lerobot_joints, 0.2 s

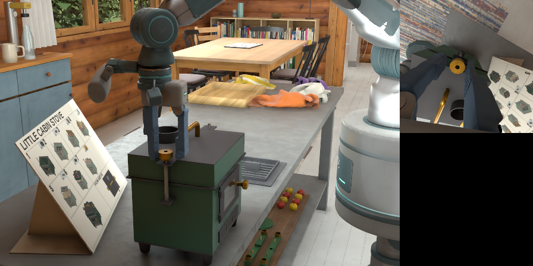R joints -30 47 72 1 60 130, 619 336 259, 0 1 -100, 98 -18 0, 41. Torso joints 241. Base. Camera 479 1291 590, 5 -96 -29, -100 -5 0
{"j1.pos": -29.6, "j2.pos": 47.4, "j3.pos": 71.6, "j4.pos": 0.5, "j5.pos": 60.5, "j6.pos": 129.8, "grip.pos": 46, "t1.pos": 240.8, "forward.pos": 0.0, "left.pos": 0.0, "turn_left.pos": 0.0}

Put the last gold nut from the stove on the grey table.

{"j1.pos": -29.4, "j2.pos": 46.5, "j3.pos": 73.4, "j4.pos": -0.2, "j5.pos": 59.8, "j6.pos": 157.8, "grip.pos": 46, "t1.pos": 240.8, "forward.pos": 0.1, "left.pos": 0.0, "turn_left.pos": 0.0}
